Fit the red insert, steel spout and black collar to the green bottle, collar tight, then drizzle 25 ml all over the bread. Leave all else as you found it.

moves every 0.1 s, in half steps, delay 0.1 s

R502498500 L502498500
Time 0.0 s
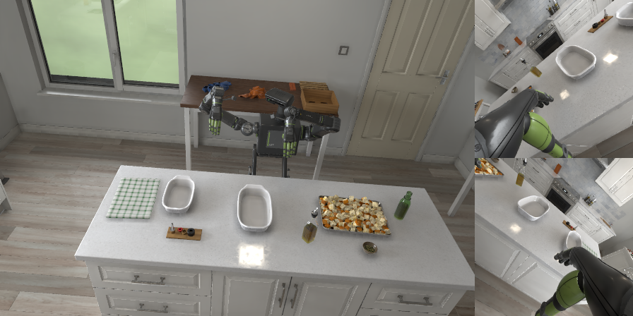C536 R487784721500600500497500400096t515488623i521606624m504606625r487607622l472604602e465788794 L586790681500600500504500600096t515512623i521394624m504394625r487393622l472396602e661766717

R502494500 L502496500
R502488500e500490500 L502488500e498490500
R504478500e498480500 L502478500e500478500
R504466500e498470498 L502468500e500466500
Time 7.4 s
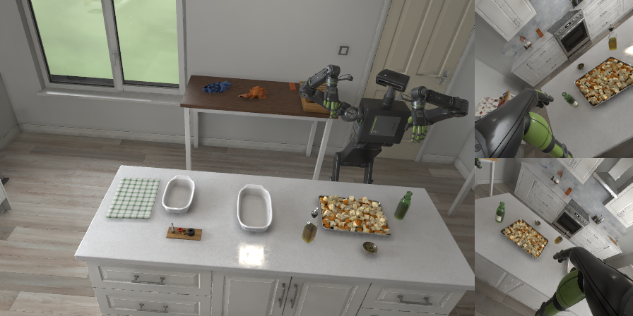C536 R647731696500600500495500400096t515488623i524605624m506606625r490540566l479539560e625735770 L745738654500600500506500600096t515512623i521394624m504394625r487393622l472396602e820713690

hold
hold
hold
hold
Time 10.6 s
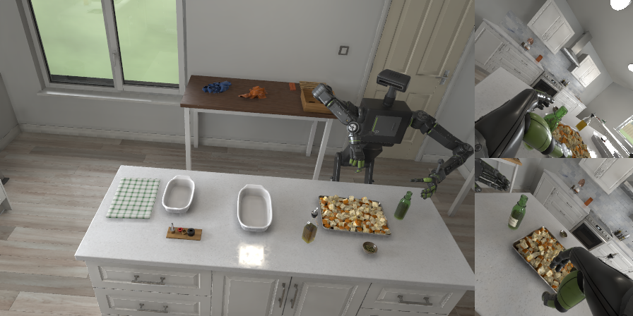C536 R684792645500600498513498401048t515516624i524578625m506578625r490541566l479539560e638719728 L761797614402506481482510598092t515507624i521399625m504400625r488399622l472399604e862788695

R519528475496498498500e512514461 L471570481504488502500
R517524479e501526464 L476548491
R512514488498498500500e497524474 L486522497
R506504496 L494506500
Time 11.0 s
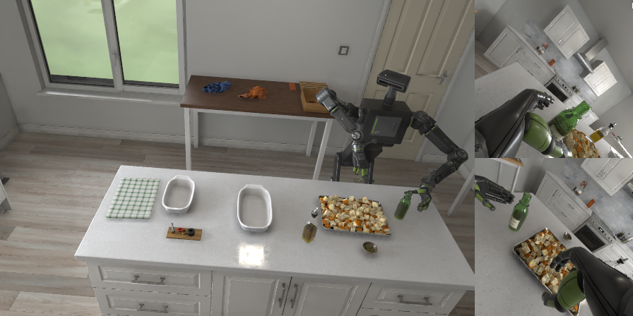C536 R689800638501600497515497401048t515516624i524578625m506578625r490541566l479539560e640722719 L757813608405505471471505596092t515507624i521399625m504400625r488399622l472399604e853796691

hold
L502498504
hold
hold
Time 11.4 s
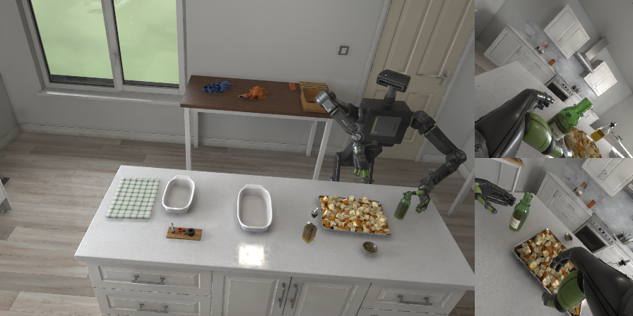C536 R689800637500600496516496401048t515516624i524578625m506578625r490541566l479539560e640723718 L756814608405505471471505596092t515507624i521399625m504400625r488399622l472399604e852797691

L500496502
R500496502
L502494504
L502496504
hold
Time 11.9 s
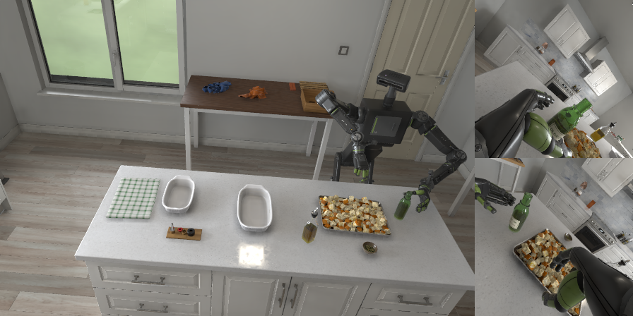C536 R689800637500600496516496401048t515516624i524578625m506578625r490541566l479539560e640723718 L756813608405505471471505596092t515507624i521399625m504400625r488399622l472399604e853796691

hold
L486504495t500494500i500505500m500505500r500505500l500504502
L471510487
L457516480t500495500i500505500m500505500r500505500
L451520476t500496500m500501500r500506500l501505502
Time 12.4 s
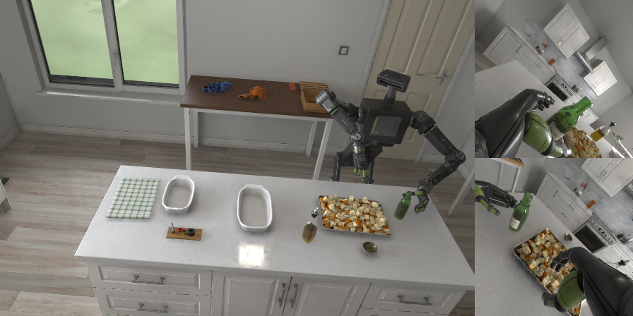C536 R689800637500600496516496401048t515516624i524578625m506578625r490541566l479539560e640723718 L753815607405505471471505596083t515502624i521404625m504404625r488403622l472402606e850798689

L449518478t500484501i500508501m500505500r500506500l501506502
L455512482t500494500i500510500m500510500r500505500l500507503
R500496504 L461506486t500497500m500505500r500505500l500506501
L466502489t500500499i500502499m500505500r500505500l500504501
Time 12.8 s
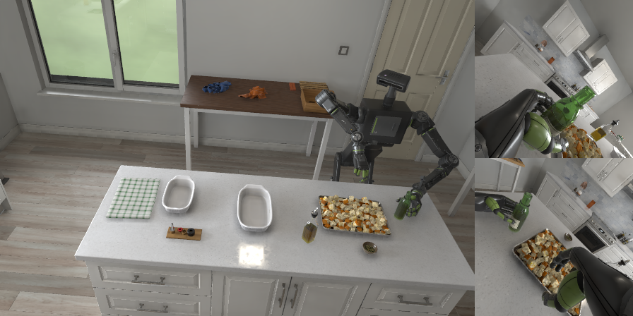C536 R689800637500600496516496401048t515516624i524578625m506578625r490541566l479539560e640723718 L743819602404505471471505596065t515491625i521412626m504410625r488410622l473409608e839802685

L470500491t500493500i500502500
L476498493t501479498i500508500m500506499
L488498496t499500500i500501500m500501500
Ll500501500
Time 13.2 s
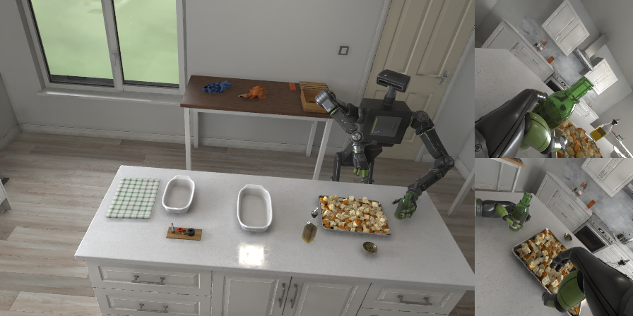C536 R689800637500600496516496401048t515516624i524578625m506578625r490541566l479539560e640723718 L736820599405505471471505596053t516484624i521417625m504415625r488415622l472412609e832803682

Lm500499501
Lt500496500i500505500m500505500r500505500l500499500
Lt500495500i500505500m500505500l500499500
Li500505500m500505500r500505500
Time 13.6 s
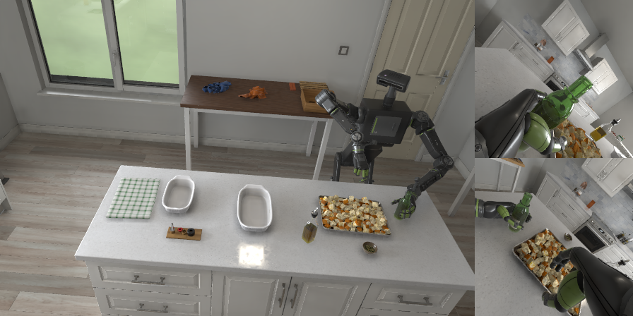C536 R689800637500600496516496401048t515516624i524578625m506578625r490541566l479539560e640723718 L735820599405505471471505596056t515488624i521417625m504417626r488416622l472412609e831803682

Lt500496500i500505500m500505500r500505500
Li500505500m500505500r500505500
Lt500497500i500499500m500505500r500505500
Lt500497500i500498500m500505500r500505500
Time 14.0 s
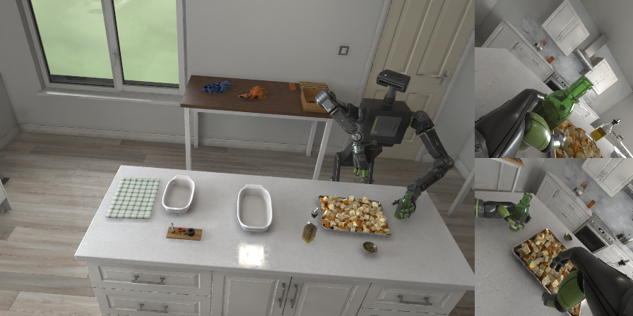C536 R689800637500600496516496401048t515516624i524578625m506578625r490541566l479539560e640723718 L735820599405505471471505596043t515482624i521424625m504424625r488423622l473412609e831803682

Lt500496500m500505500r500505500
Lt500496500m500505500r500505500
Lt500496500m500505500r500505500
Lt500496500m500505500r500505500
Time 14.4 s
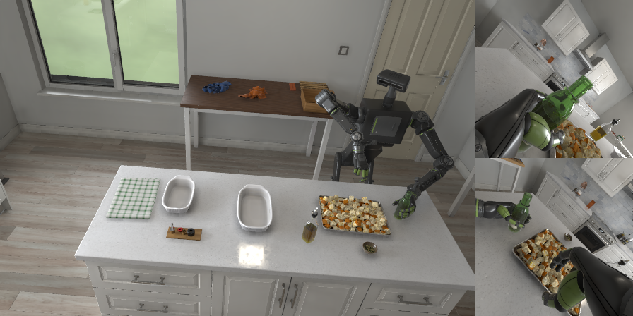C536 R689800637500600496516496401048t515516624i524578625m506578625r490541566l479539560e640723718 L735820599405505471471505596037t515478625i521422625m504430625r488429622l473412609e831803682

Lt500496500m500505500r500505500
Lt500496500m500505500r499500500
Lt500496500m500505500r500499500
Lt500501500m500505500
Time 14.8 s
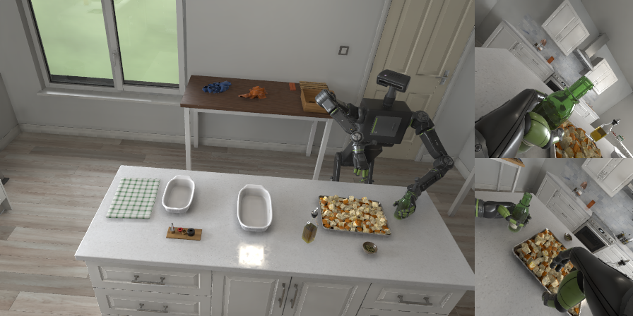C536 R689800637500600496516496401048t515516624i524578625m506578625r490541566l479539560e640723718 L735820599405505471471505596029t515474625i521422625m504436625r487433622l473412609e831803682

Lt500495499i500503500m500502499r500501500
Lt502481494i500510498m500505497r500503499l500501500
Lt503469488i500517497m500508496r500505499l500502501
Lt503470487i500515497m500509496r500506498
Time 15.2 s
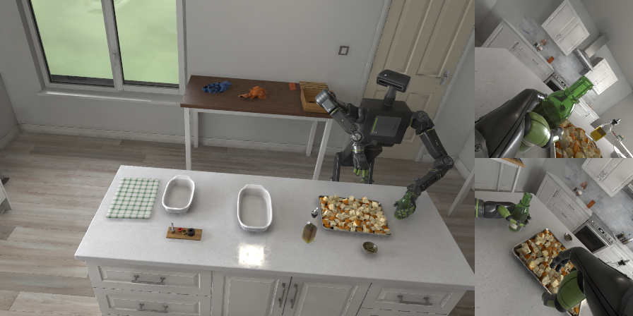C536 R689800637500600496516496401048t515516624i524578625m506578625r490541566l479539560e640723718 L735820599405505471471505596023t515470624i521426625m504438625r487432622l473412609e831803682

Lt502474489m500510496
Lr501506499
Lt501476491r501505499l501502500
Lt501475490m501508497
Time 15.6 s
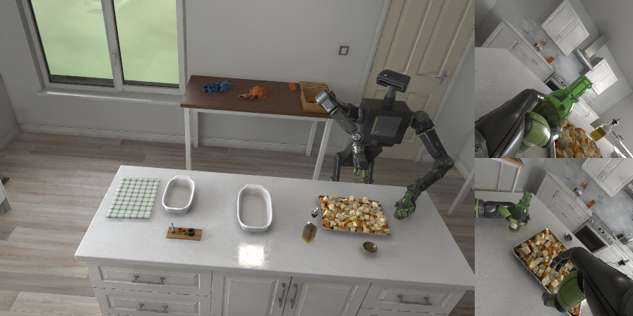C536 R689800637500600496516496401048t515516624i524578625m506578625r490541566l479539560e640723718 L735820599405505471471505596016t516466622i521430624m504440624r487435621l472411609e831803682

hold
hold
L504496502
L506496502
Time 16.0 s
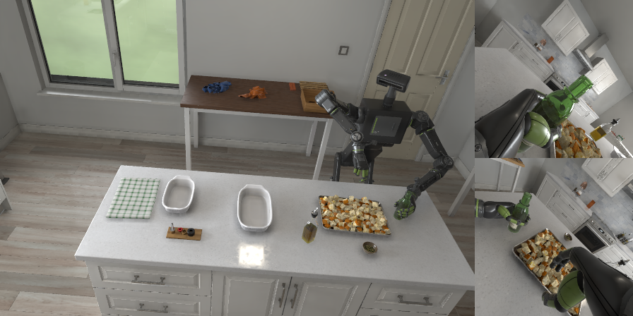C536 R689800637500600496516496401048t515516624i524578625m506578625r490541566l479539560e640723718 L735820599405505471471505596016t516466622i521430624m505440624r488435621l473413609e831803682

hold
Ll500501500
hold
hold
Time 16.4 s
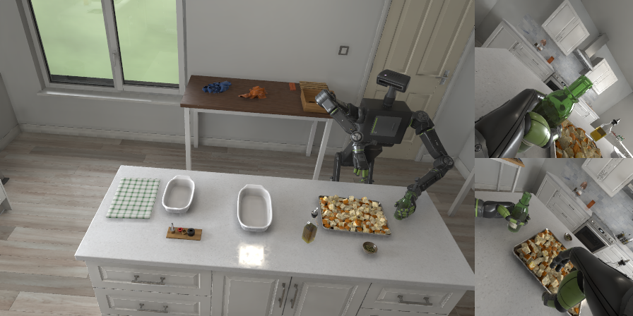C536 R689800637500600496516496401048t515516624i524578625m506578625r490541566l479539560e640723718 L735820599405505471471505596016t516466622i521430624m505440624r488435621l473413609e832803682

L502478510
L503458522
L500436538
L498430556500502500500e536446491
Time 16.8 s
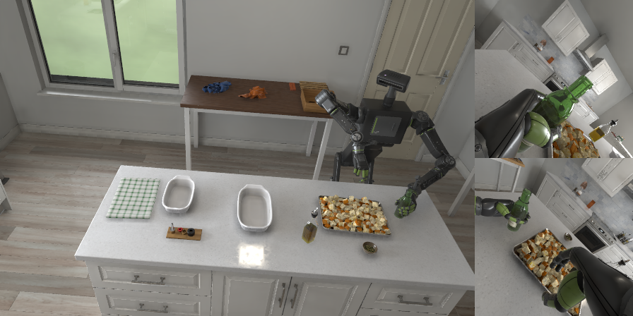C536 R689800637500600496516496401048t515516624i524578625m506578625r490541566l479539560e640723718 L736816601405505470471505595016t516466622i521430624m505440624r488435621l473414609e834800682

L497440576500504500500e540452498
L498456592500506500500e538468506
L496464600500506500500
L496466600500506500500t501476491m500507498r500505498l500501500
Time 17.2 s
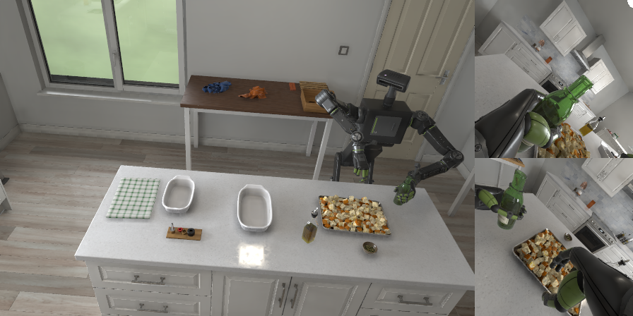C536 R689800637500600496516496401048t515516624i524578625m506578625r490541566l479539560e640723718 L735805616404505472473504596016t516466622i521430624m505440624r488435621l473414609e843791682

L496470600500506500500
R502498502 L496470598498506500500
L496472594498506500500
L495474584500506500500e510494504
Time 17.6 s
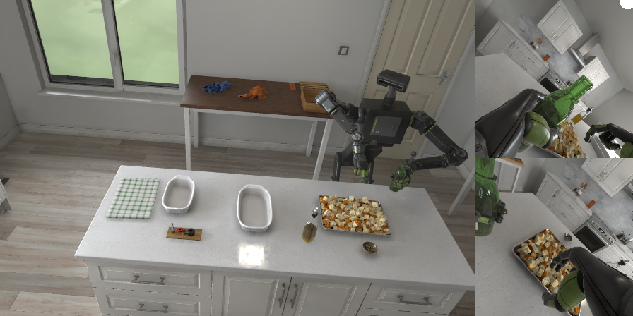C536 R689800637500600496516496401048t515516624i524578625m506578625r490541566l479539560e640723718 L735798637403505475476504597016t515466622i521430624m504440624r487435620l473415609e848789684

L497480566500506500500e506494502
L498484546e502496500
L499490524
hold
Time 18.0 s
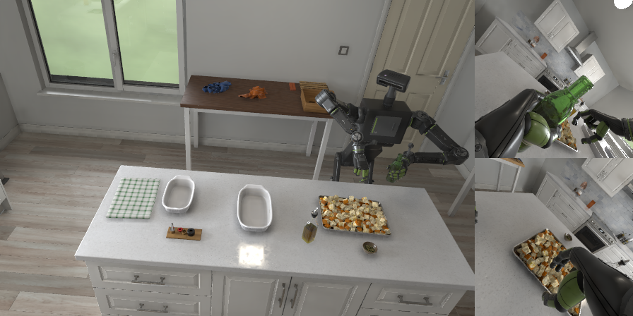C536 R689800637500600496516496401048t515516624i524578625m506578625r490541566l479539560e640723718 L734795651403505478479504598016t515466622i521430624m504440624r487435620l473415609e850789685

hold
hold
hold
hold
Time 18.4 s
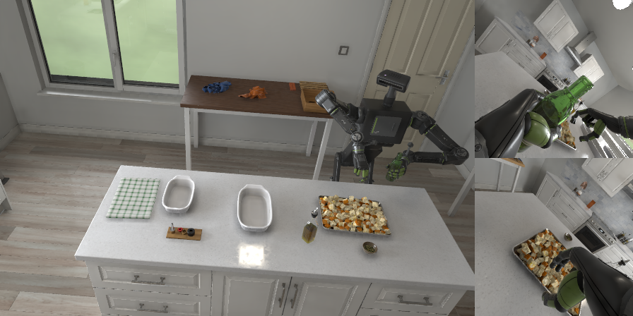C536 R689800637500600496516496401048t515516624i524578625m506578625r490541566l479539560e640723718 L734794652402505479479504598016t515466622i521430624m504440624r487435620l473415609e850789685

hold
L500498504
hold
hold
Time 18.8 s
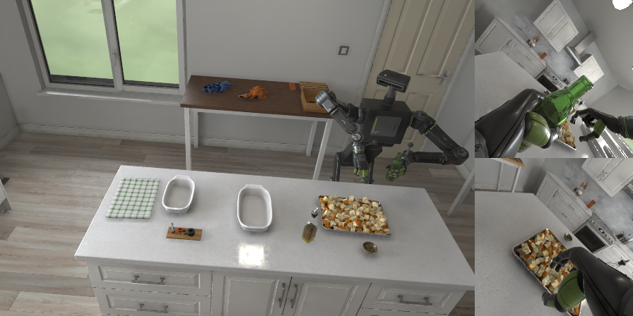C536 R689800637500600496516496401048t515516624i524578625m506578625r490541566l479539560e640723718 L734795652402505479479504598016t515466622i521430624m504440624r487435620l473415609e849789685

hold
hold
R498494502
R490490502498502500500
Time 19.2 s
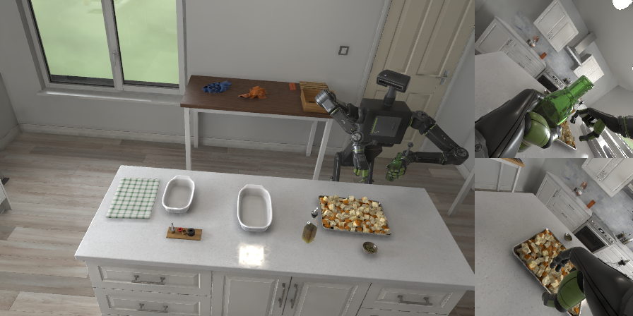C536 R689800637500600496516496401048t515516624i524578625m506578625r490541566l479539560e640723718 L734795652402505479479504598016t515466622i521430624m504440624r487435620l473415609e849789685

R482486503496502500500 Lt502477492i499510498m500508497l501500500
R476480503494504502500e493494518
R468476503494504502500e493490524 Lt502476491l500502500
R462472506494504502500e489494530
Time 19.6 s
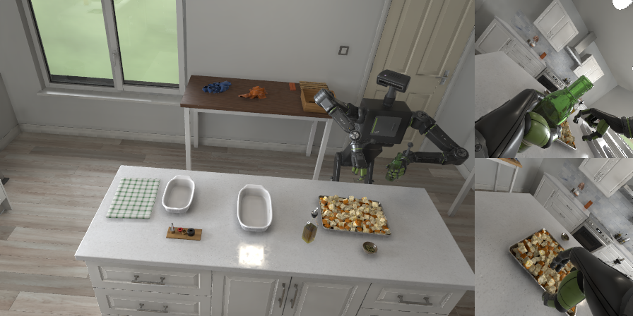C536 R685798637500600494514494401048t515516624i524578625m506578625r490541566l479539560e638723721 L733795652402505479479504598016t515466622i520430624m504440624r487435620l473414609e849789685

R458468508492506502500e483498537
R452464510490506502500e482500541
R448464512490506500500e482502545
R447464514490506500500e480508549 L502498502500500498500
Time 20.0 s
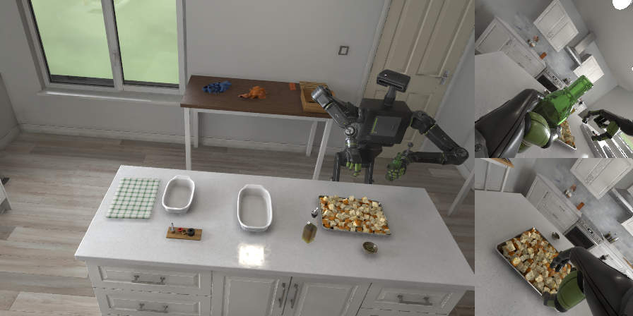C536 R676791638498599488510488401048t515516624i524578625m506578625r490541566l479539560e635722730 L734795652402505479479504598016t515466622i520430624m504440624r487435620l473416609e849789685

R449464516490506500500e478512551
R449462518488506498500e476516553 L502496502
R451464520488506496500e476522555
R455470522488504496500e476530553
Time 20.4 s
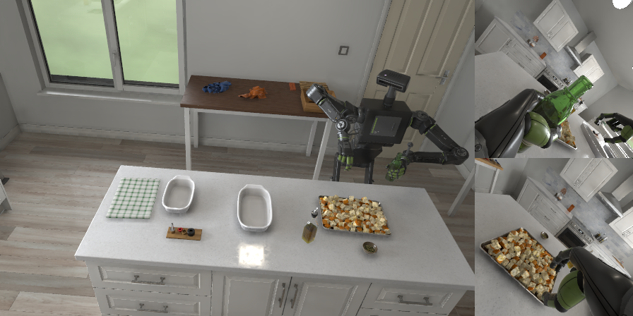C536 R664784641498598480506480402048t515516624i524578625m506578625r490541566l479539560e630725741 L734795652402505479479504598016t515466622i520430624m504440624r487435620l473416609e849789685

R461474522488502496500e476536551
R469474521486500495500e478540547
R477480521486498493500
R483484519488498492500
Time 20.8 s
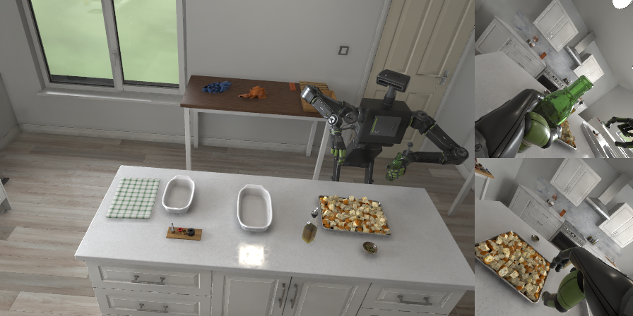C536 R655778644502596470503470405048t515516624i524578625m506578625r490541566l479539560e625733753 L733795652402505479479505598016t515466622i520430624m504440624r487435620l473416609e849789685

R487494515492500492500e481556525 Lt502477492m501508497
R488504510494500488500e482566513
R494514506497502486500e484570503
R500522504503502486500e486572493
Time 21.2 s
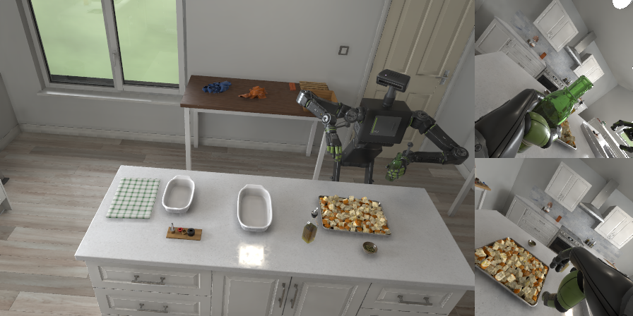C536 R652777647509593463501463407048t515516624i524578625m506578625r490541566l479539560e620746759 L733795652402505479479504598016t515467622i520431623m504440624r487435620l473416609e850789685

R510528500507502486500e487572482
R520530493509500486500e491566468
R534530489510498488500
R543524486510494492500e500552454 Le500498498
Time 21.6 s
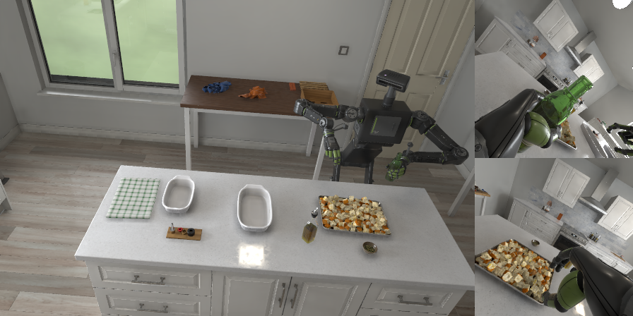C536 R653783647519592467497467406048t515516624i524578625m506578625r490541566l479539560e618760756 L733795652402505479479504598016t515467622i520431623m504440624r487435620l473416609e850789685

R553520484510492494500e502548446
R557514482510492498500e506536438
R559516484514492499500e509524434
R559510486514492503500e511514435
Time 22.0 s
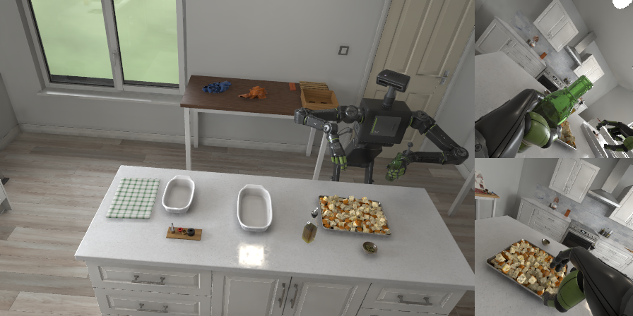C536 R664789643526593475500475403048t515516624i524578625m506578625r490541566l479539560e618770744 L733795652402505479479504598016t515467622i520431623m504440624r487435620l473416609e850789685

R558506488512490506500e515510435
R556502490510490508500e517502437
R552500490510492512500e518490439
R548494492509494514500e520484441
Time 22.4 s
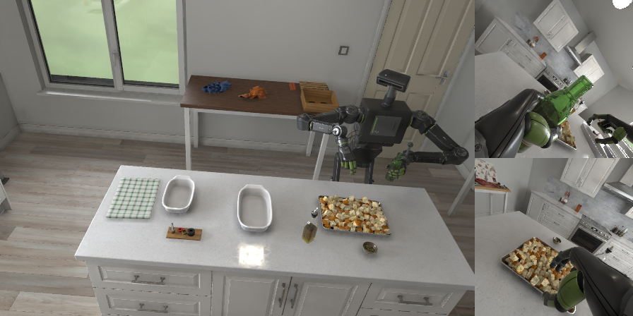C536 R675791640524596487507484402048t515516624i524578625m506578625r490541566l479539560e621772731 L733795652402505479479504598016t515467622i520431623m504440624r487435620l473416609e849789685

R544492494507494514500e520482447
R538490496507496514500e518480455
R532490497505496514500e518476459
R526490497503496514500e517478463
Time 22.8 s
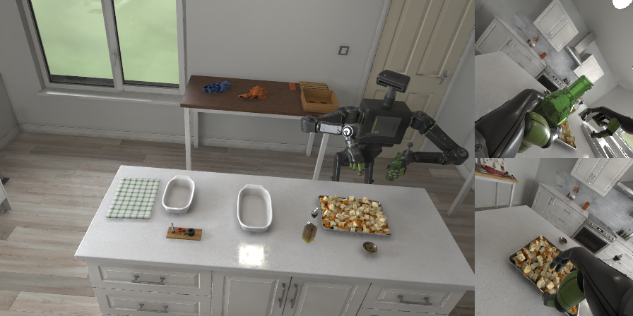C536 R684790638514599493512492401048t515516624i524578625m506578625r490541566l479539560e625768720 L734795652402505479479504598016t515467622i520431623m504440624r487435620l473416609e849789685

R522490499503498514500e517478471
R518488501502498512500e515478475
R514490501502498510500
R510492502500500508500
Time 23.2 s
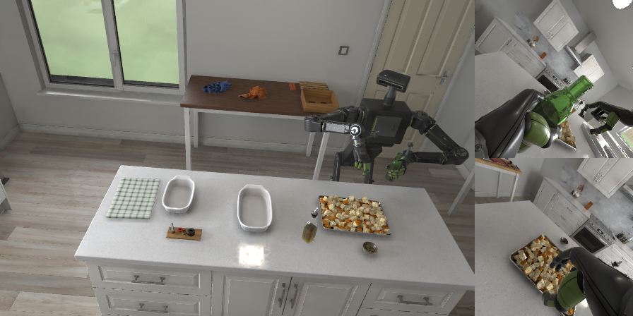C536 R688789637505600496515495401048t515516624i524578625m506578625r490541566l479539560e628763714 L733795652402505479479504598016t515467622i520431623m504440624r487435620l473416609e849789685

R506492502500500504500
R504496502500500502500 Lt501478493l500499500
hold
hold
